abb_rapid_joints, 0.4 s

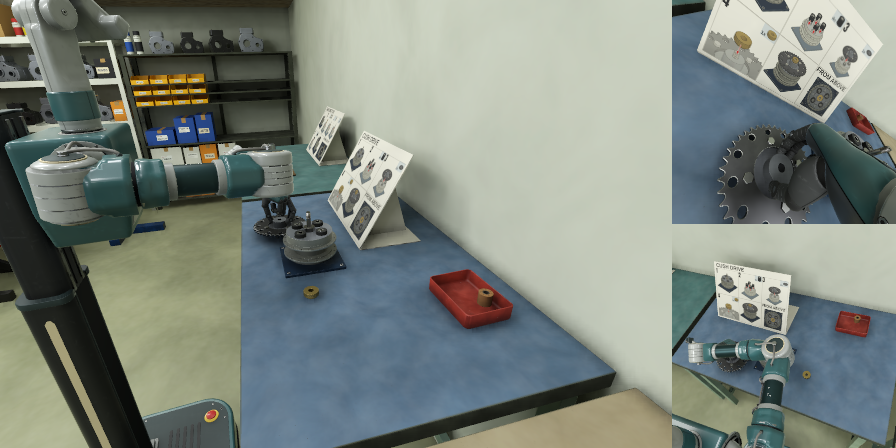R joints 86 -8 -98 95 -126 103 -59, 445 195 48, 0 0 -100, 94 -33 0, 35, tips 15 22 124, 24 71 125, 7 72 125, -10 40 59, -21 39 54. Torso joints 671. Base. Camera 309 -816 480, 28 87 -41, 95 -32 -3
MoveAbsJ [85.7,-7.8,-97.9,95.2,-126.5,103.2,-58.7], vmax, fine, tool0;
g_MoveTo 35.1;
Set_thumb [15.4,21.6,124.1];
Set_index [24.3,71.4,125.2];
Set_middle [7.1,72.1,125.3];
Set_ring [-9.5,39.7,59.2];
Set_little [-20.8,39.3,53.7];
Set_torso [670.9];
Set_base [0.0,0.0,0.0];

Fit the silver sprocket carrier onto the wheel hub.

MoveAbsJ [89.0,-7.2,-94.3,96.4,-123.2,106.1,-59.5], vmax, fine, tool0;
g_MoveTo 20.1;
Set_thumb [19.4,63.2,106.8];
Set_index [21.2,49.6,118.2];
Set_middle [5.9,50.1,116.9];
Set_ring [-9.6,40.3,57.5];
Set_little [-21.0,40.3,51.4];
Set_base [-0.1,-0.1,0.0];
